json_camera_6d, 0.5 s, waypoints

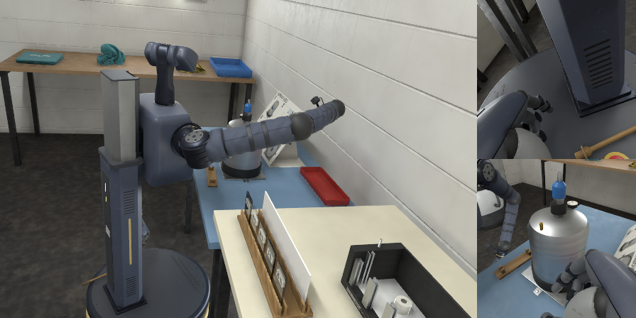R 198 -79 1532, -57 82 4, -53 -40 74, 16, tips 15 25 124, 16 68 126, 6 44 74, -10 40 66, -21 39 60. L -485 408 1741, -29 93 24, -66 -37 65, 72, tips 15 13 123, 16 -106 123, 6 -44 74, -10 -40 66, -22 -39 59. Base. Camera 1502, 10 -90 -42
{"right": {"position": [0.198, -0.079, 1.532], "rotation": [-0.630, -0.399, -0.666, -0.532, -0.404, 0.745], "gripper": 0.016, "thumb": [0.015, 0.025, 0.124], "index": [0.016, 0.068, 0.126], "middle": [0.006, 0.044, 0.074], "ring": [-0.010, 0.040, 0.066], "little": [-0.021, 0.039, 0.060]}, "left": {"position": [-0.485, 0.408, 1.741], "rotation": [-0.692, -0.032, -0.722, -0.661, -0.374, 0.650], "gripper": 0.072, "thumb": [0.015, 0.013, 0.123], "index": [0.016, -0.106, 0.123], "middle": [0.006, -0.044, 0.074], "ring": [-0.010, -0.040, 0.066], "little": [-0.022, -0.039, 0.059]}, "base": [0.000, 0.000, 0.000]}

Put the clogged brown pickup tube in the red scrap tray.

{"right": {"position": [0.198, -0.079, 1.532], "rotation": [-0.630, -0.399, -0.666, -0.531, -0.404, 0.745], "gripper": 0.015, "thumb": [0.015, 0.025, 0.124], "index": [0.016, 0.067, 0.125], "middle": [0.006, 0.044, 0.074], "ring": [-0.010, 0.040, 0.066], "little": [-0.021, 0.039, 0.059]}, "left": {"position": [-0.485, 0.418, 1.746], "rotation": [-0.686, -0.049, -0.726, -0.661, -0.374, 0.651], "gripper": 0.051, "thumb": [0.015, -0.001, 0.124], "index": [0.015, -0.086, 0.125], "middle": [0.006, -0.044, 0.074], "ring": [-0.010, -0.040, 0.065], "little": [-0.021, -0.039, 0.059]}, "base": [0.000, 0.000, 0.000]}
